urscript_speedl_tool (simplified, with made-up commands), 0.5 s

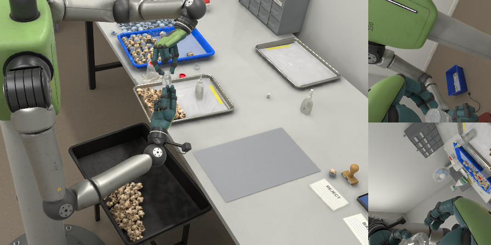R 22 940 1239, -10 -87 49, 31 44 84, 42, tips 15 20 124, 24 77 125, 7 77 125, -10 41 65, -21 39 59. L 16 883 1272, 11 87 -48, 92 9 37, 21, tips 16 -28 124, 24 -64 125, 6 -64 126, -10 -43 56, -22 -42 51. Camera 1233, 5 65 75, 100 -8 0

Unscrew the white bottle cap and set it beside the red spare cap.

right: speedl(in_tool([0.000, 0.000, 0.043, 0.00, 0.00, 0.00]), a=5)
right: rq_move(132)
right: set_thumb([0.000, -0.009, 0.002])
right: set_index([-0.001, 0.004, 0.000])
right: set_middle([0.000, 0.004, 0.001])
right: set_ring([0.000, -0.001, 0.002])
right: set_little([0.000, 0.000, 0.000])
left: speedl(in_tool([0.000, 0.000, 0.000, 0.00, 0.00, 0.00]), a=5)
left: rq_move(238)
left: set_thumb([0.000, 0.000, 0.000])
left: set_index([0.000, 0.000, 0.000])
left: set_middle([0.000, 0.000, 0.000])
left: set_ring([0.000, 0.000, 0.000])
left: set_little([0.000, 0.000, 0.000])
